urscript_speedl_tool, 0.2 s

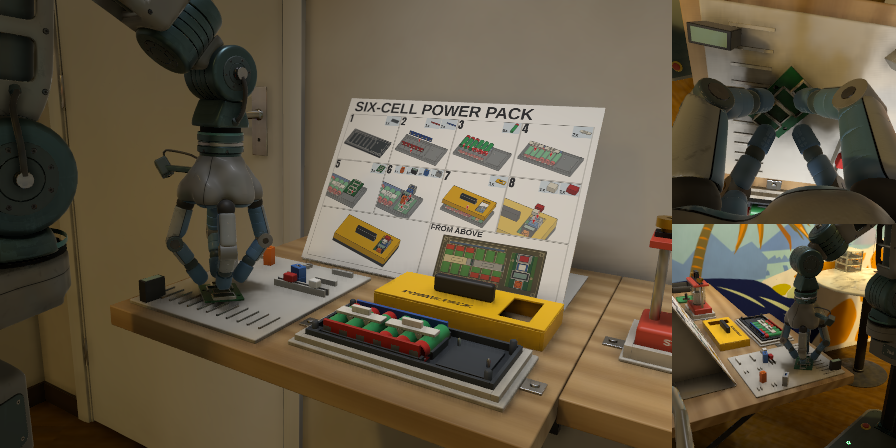R -152 255 755, -2 100 -4, 94 3 33, 33, tips 0 -26 157, 26 0 158, 0 26 157, -26 0 157. Base. Camera 1095, 0 24 97, 100 -2 0

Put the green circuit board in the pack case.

speedl(in_tool([0.001, 0.003, 0.041, 0.00, 0.00, 0.00]), a=5)
rq_move(203)
set_thumb([0.000, 0.000, 0.000])
set_index([0.000, 0.000, 0.000])
set_middle([0.000, 0.000, 0.000])
set_ring([0.000, 0.000, 0.000])
set_base([0.000, 0.000, 0.00])
